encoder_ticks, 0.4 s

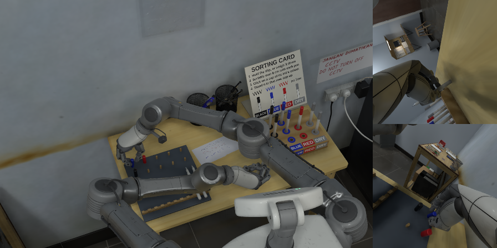R joints 89 6 -78 33 -60 58 127, 678 226 42, 0 0 -100, 6 100 0, 10, tips 16 36 134, 25 62 136, 7 62 136, -11 44 72. L joints 75 38 -93 111 -36 1 22, 477 -173 51, 57 -77 -31, 82 54 17, 4, tips 17 -42 133, 26 -62 135, 7 -62 135, -11 -39 65. Torso joints 523. Base. Camera -451 394 1602, 60 -20 -77, -35 -94 -3
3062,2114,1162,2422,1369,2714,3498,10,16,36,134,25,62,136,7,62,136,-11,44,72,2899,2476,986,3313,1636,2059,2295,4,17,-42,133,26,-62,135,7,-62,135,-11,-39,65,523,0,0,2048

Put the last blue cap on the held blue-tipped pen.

3071,2118,1164,2425,1371,2720,3504,0,17,41,134,26,58,135,7,58,135,-11,44,72,2899,2476,986,3313,1636,2059,2295,0,19,-68,121,23,-47,129,6,-49,129,-11,-39,65,523,0,0,2048
